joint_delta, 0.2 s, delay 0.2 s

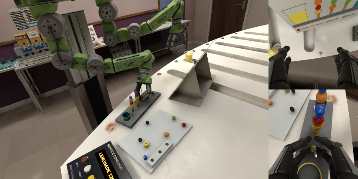R joints -48 -4 59 37 96 143 -25, 413 4 48, 11 -53 -84, -98 -19 0, 7, tips 19 -12 147, 18 11 146, -18 12 147, -18 -11 146. L joints 34 -6 93 32 75 -164 115, 447 442 241, 0 0 -100, -28 -96 0, 126, tips 18 74 147, 18 -74 147, -18 -74 147, -18 74 147. Torso joints 836. Base. Camera 881 -604 595, -55 65 -52, 80 58 -14

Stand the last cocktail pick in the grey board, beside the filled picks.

R500497507498496505495524t500488500i500512500m500512499r500487499 B500500500
